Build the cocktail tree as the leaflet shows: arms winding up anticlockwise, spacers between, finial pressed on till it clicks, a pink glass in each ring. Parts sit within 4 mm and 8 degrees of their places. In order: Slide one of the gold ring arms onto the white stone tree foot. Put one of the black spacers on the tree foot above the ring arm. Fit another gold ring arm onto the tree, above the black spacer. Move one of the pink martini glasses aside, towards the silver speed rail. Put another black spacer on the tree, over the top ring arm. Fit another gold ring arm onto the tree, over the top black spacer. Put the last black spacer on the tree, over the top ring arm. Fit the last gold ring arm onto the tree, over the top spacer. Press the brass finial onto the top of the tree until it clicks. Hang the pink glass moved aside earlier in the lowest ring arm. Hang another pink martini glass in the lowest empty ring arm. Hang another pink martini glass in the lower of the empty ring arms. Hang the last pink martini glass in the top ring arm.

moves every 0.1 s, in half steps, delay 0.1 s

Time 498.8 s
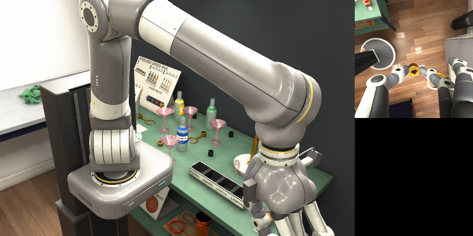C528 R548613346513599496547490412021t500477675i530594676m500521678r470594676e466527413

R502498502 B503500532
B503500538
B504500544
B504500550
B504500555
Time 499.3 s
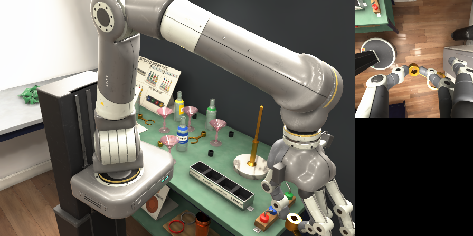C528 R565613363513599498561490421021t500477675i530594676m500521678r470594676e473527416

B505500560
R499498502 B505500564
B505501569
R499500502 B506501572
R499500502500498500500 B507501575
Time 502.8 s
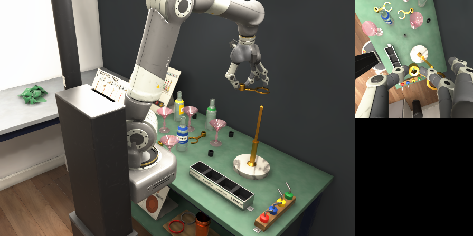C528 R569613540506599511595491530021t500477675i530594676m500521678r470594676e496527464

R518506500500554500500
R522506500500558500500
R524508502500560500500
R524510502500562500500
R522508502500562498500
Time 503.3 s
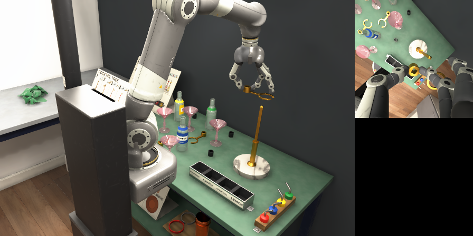C528 R575616540510599507598492480021t500477675i530594676m500521678r470594676e499528466

R522506500500562498500
R522508500500562500500
R524510502500562500500
R526510502500560500500
R524508500500560500500
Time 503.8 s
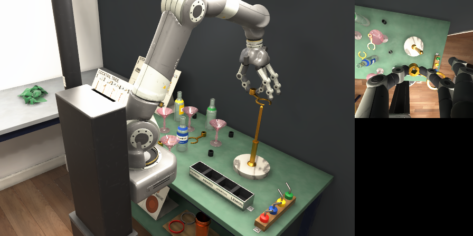C528 R582618541512599500568491428021t500477675i530594676m500521678r470594676e505530470

R524508500500562500500e530516516
R522508500500560500500e530516516
R522512500500556500500
R516522502500540500500
R508530500500524500500
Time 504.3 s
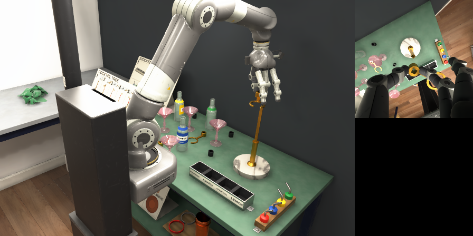C528 R588621541510599494520492402021t500477675i530594676m500521678r470594676e512534476

R504524500500512498500
R502510500
R500502500500500500500
hold
hold
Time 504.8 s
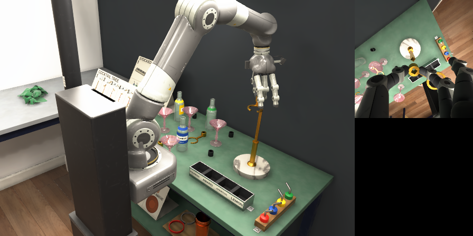C528 R589626541509599493511492401021t500477675i530594676m500521678r470594676e514536477

Rt500530485m500455476
hold
R508504500498502500500
R514508500
R516512502
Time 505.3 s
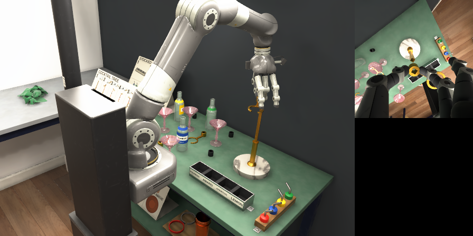C528 R590627541509599492511491401021t500477674i530594676m500522678r470594676e515536478

R514510502500502500500
R508508500
R504510500
R502516500
R500518500
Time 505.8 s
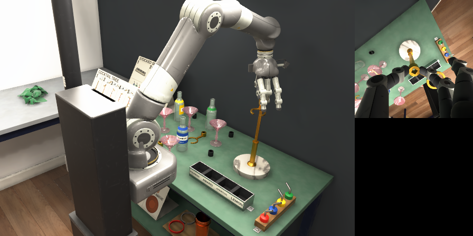C528 R593630541509599492510491401021t500477674i530594676m500522678r470594676e518538479

R500520500
R500520500
R500522500
R498526498
R498516498m500454474
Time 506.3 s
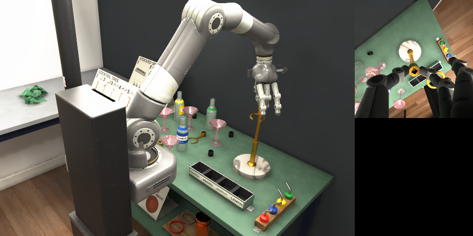C528 R593637541509599492510491401021t500478674i530594676m500522678r470594676e520539480

hold
hold
R498512498498500508500t500527488m500457478
R500524498498500516500t500522491i500500501m500464484r500500501
R502534498498500522500t500517493m500470488
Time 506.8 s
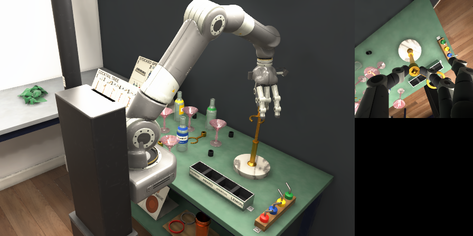C528 R593639541506599491510491401021t500478674i530594676m500522678r470594676e521541480

R500538496498500526500t500515494m500474490
R500542496498500526500t500513495m500477492e556546511
R500544496496502526500t500512496m500480493
R498542496496502526500t500512496m500482493
R498542498498500528500t500511496i500500499m500483494r500500499
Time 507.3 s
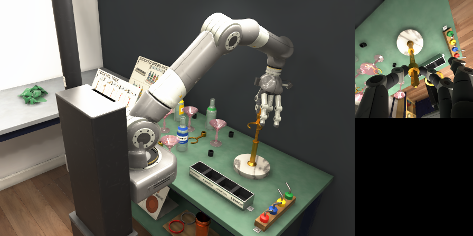C528 R594649542482598488512490401022t500476675i530594677m500522678r470594677e536554485

R498542498498500528500t500511497
R500540498498502526500m500484495
R500538498498502526500t500510497m500485495
R498540496498500526500
R498546498498500526500
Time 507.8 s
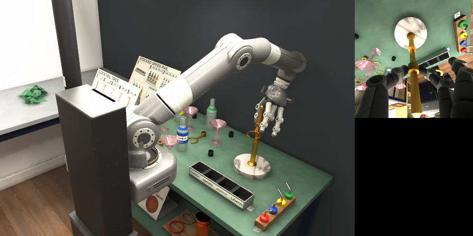C528 R594660542459590486514492401023t500475675i530594676m500521678r470594676e548572491

R498552498498500524500m500486496
R498560498498500516500
R496564496
R496554496
R496540496t500508498m500490497
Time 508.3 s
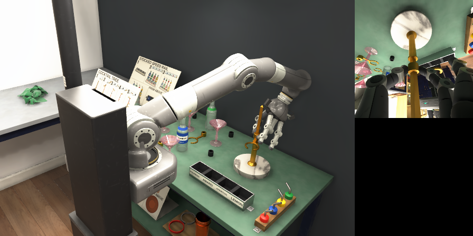C528 R595673542449585485515492401023t500475675i530594676m500521678r470594676e554585495

R494524496t500503499m500497499e510510494
Rt500499500m500501500
Rt500498500m500502500
Rt500497500m500504500
Rt500497500m500505501
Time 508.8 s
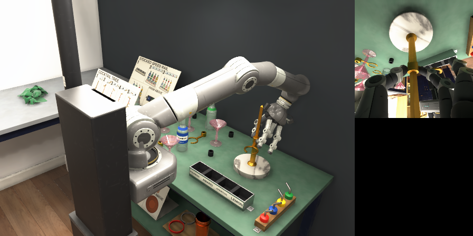C528 R594677541449585485515492401026t500472675i530594676m500522678r470594676e555588494

Rt500491500i500514493m500512500r500514493
R500500500t500490500i500517491m500512500r500517491
Rt500494500i500521488m500508499r500521488
Rt500500501i500515490m500502500r500515490
Rt500502500i500512491m500498500r500512491
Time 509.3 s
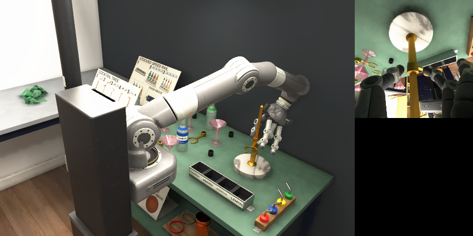C528 R594677541449584485515492401048t500463676i530613666m500534678r470613666e555588494

Ri500509493r500509493
hold
Rt500501500i500504497r500504497
hold
R502496500
R512480504
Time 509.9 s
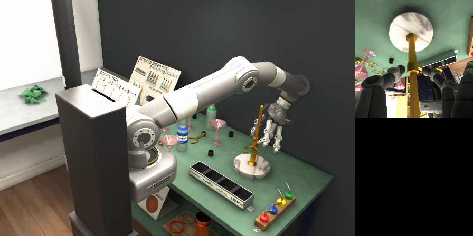C528 R594677541449585485515492401043t500465676i530625657m500532678r470625657e555588494

R522458506
R520438506500498498500
R510426504500498496500t500501500m500499500
R484428498500496492500
R458436491500494490500e466404464
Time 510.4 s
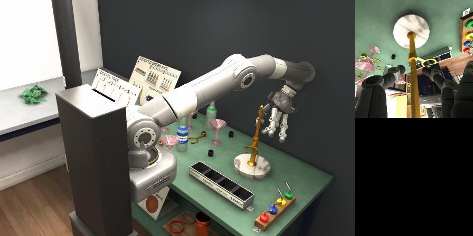C528 R598662543451586485516492402042t500466676i530625657m500532678r470625657e554586496

R438440487502492488500e457392451
R428444485502492486500e443388451
R418452489502492484500
R410470499504488480500
R406492509504486476500
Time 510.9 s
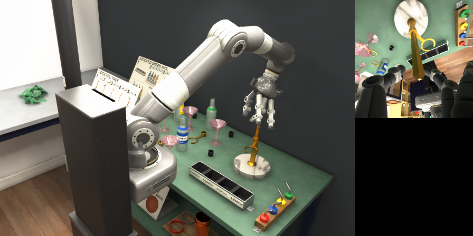C528 R579648540465592484523492403041t500466676i530625657m500531678r470625657e539557485

R412524525506486474500
R423554539508484472500
R437572547508484474500
R445578551508486476500e482496524
R447580551510486476500e488502530
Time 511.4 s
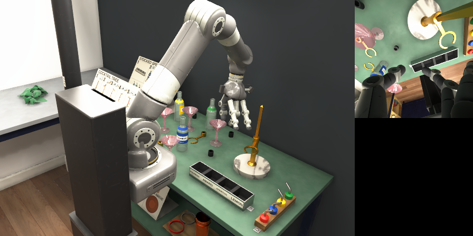C528 R558660549492599487534491407041t500466676i530625657m500531678r470625657e521541483

R449582549510486476500e486506538
R451584549510486476500e483512546
R455586547512488476500e483516554
R466590538510490480500
R480588528508492486500
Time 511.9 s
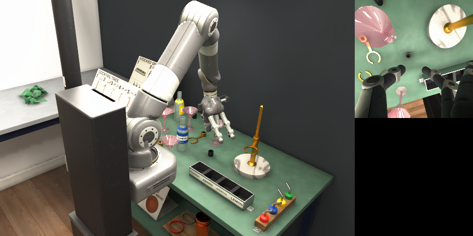C528 R545684562514599497544491411041t500466676i530625657m500531678r470625657e518544495

R496578516506494492500
R506560506
R506532500
hold
R502500500
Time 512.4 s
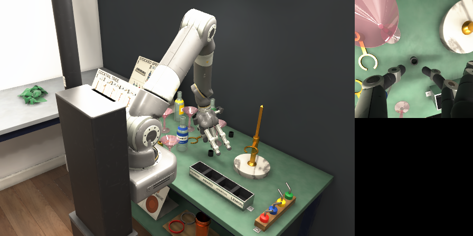C528 R544700566519598501547492412041t500466676i530625657m500531678r470625657e518552507

hold
hold
hold
R506518500500500498500
R512540502
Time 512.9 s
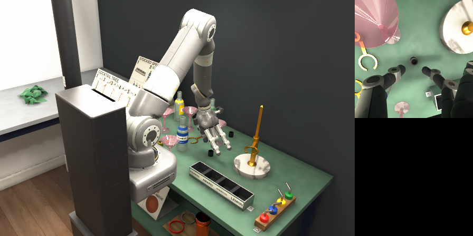C528 R544701565520598501546491412041t500466676i530625657m500531678r470625657e518553509

R512550502e518534526
R512548500t500504500m500496500e518532522
R508540500t500512500m500488500e510528522
R506532500t500512500m500488500e504522518
R504518500t500502500m500499500e502512510
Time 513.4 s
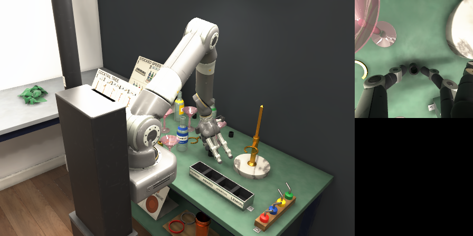C528 R547713566520598500546491412025t500474676i530625657m500523678r470625657e522561515

Rt500507498i500498502m500490497r500498502e500504504
Rt500513495i500495504m500477490r500495504
Rt500522491i500492507m500465484r500492507
Rt500523490i500492507r500492507
Ri500492506r500492506
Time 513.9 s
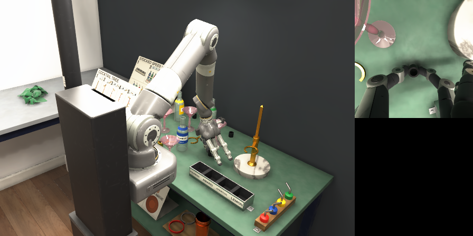C528 R547714566520598501546491412019t500476675i530619662m500519677r470619662e522562515

R500496500t500518493i500492506m500475489r500492506
R500476500t500512496i500492506m500483494r500492506
R500452500t500510497i500492505m500487495r500492505
R500434496m500486495
R504424492500498500500i500497501r500498501
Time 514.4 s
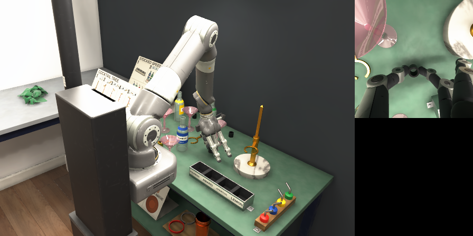C528 R547707566520598501546491412020t500476675i530607671m500520677r470607671e521558512

R510418484500494500500t500511496i500496502m500484494r500496502e495454442
R516416474500490500500t500514495i500495503m500480492r500495502
R525414460500484500500t500516494i500494503m500477490
R529416450498480502500t500518493m500473488r500496502
R533416444498478502500t500520492m500470486r500495502
